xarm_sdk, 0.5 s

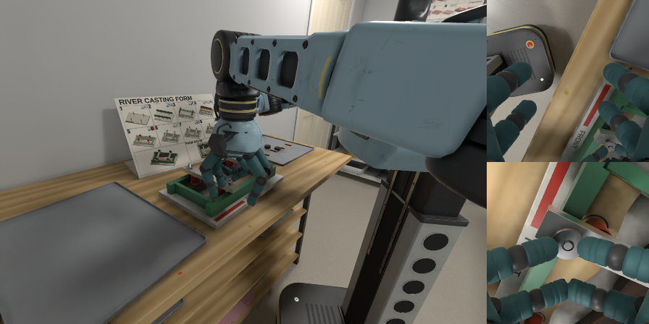R 433 39 83, 0 0 -100, 100 -6 0, 11, tips 19 -14 108, 19 14 109, -19 6 107, -19 -6 107. L 393 238 171, 0 0 -100, 98 -22 0, 56, tips 19 36 131, 19 -36 131, -19 -36 131, -19 36 131. Base. Camera 351 587 376, 8 -92 -39, -99 -10 4
right.set_servo_cartesian([432.7, 39.3, 83.0, -179.8, -0.1, 86.6])
right.set_gripper_position(87)
right.move_thumb(18.6, -13.7, 108.3)
right.move_index(18.6, 14.0, 108.5)
right.move_middle(-18.6, 5.5, 107.3)
right.move_ring(-18.6, -5.7, 107.3)
left.set_servo_cartesian([393.5, 238.4, 171.2, -179.9, 0.1, 77.3])
left.set_gripper_position(422)
left.move_thumb(18.5, 35.5, 130.7)
left.move_index(18.6, -36.2, 130.7)
left.move_middle(-18.6, -36.0, 130.8)
left.move_ring(-18.6, 35.6, 130.8)
base.move(0.0, 0.0, 0.0)

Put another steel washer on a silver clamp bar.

right.set_servo_cartesian([432.6, 39.5, 72.0, -179.9, -0.1, 86.6])
right.set_gripper_position(0)
right.move_thumb(18.6, -10.0, 106.2)
right.move_index(18.6, 7.1, 104.3)
right.move_middle(-18.6, -0.3, 103.4)
right.move_ring(-18.6, 0.1, 103.3)
left.set_servo_cartesian([393.5, 238.4, 171.2, -179.9, 0.0, 77.3])
left.set_gripper_position(428)
left.move_index(18.6, -36.5, 130.7)
left.move_middle(-18.6, -36.3, 130.9)
left.move_ring(-18.6, 35.9, 130.8)
base.move(0.1, -0.1, 0.0)
